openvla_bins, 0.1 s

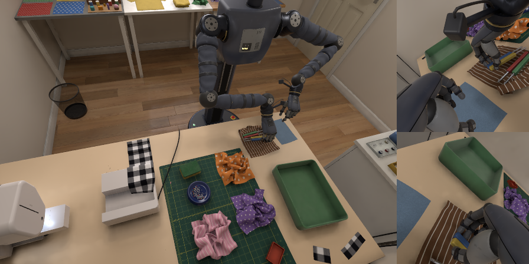R 386 27 1117, -8 58 81, 31 79 -54, 22, tips 16 27 124, 21 66 125, 4 63 125, -12 59 121, -28 62 109. L 499 -90 1161, -28 69 67, 1 -69 72, 25, tips 15 -19 124, 15 -75 125, 6 -43 74, -10 -40 66, -22 -39 60. Base. Camera 1677, 8 -58 -81

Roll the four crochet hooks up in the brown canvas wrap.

128 128 128 128 128 128 20 128 128 128 128 128 128 128 128 128 128 128 128 128 128 128 128 128 128 128 128 128 66 128 128 128 128 128 128 128 128 128 128 128 128 128 128 128 128 128 128
